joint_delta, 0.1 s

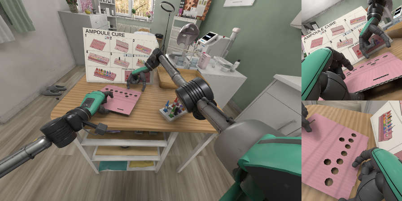R joints 87 24 -30 28 78 -96 -45, 656 -253 849, -36 25 -90, 63 77 -4, 48, tips 15 4 123, 15 90 124, 6 43 74, -10 40 66, -22 39 60. L joints 65 34 -70 111 -1 -33 68, 571 -90 857, 45 -52 -73, -63 39 -67, 32, tips 15 -14 125, 15 -79 125, 6 -44 74, -10 -40 66, -21 -39 60. Torso joints 153. Base. Head -30 28. Camera 188 -45 1199, 63 -44 -64, -48 -87 12

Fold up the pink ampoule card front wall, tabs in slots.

R487500503499498513494501t500500500i500500500m500500500r500500500l500500500 L515503494492521515493499t500500500i500500500m500500501r500500499l500500500 B500500500
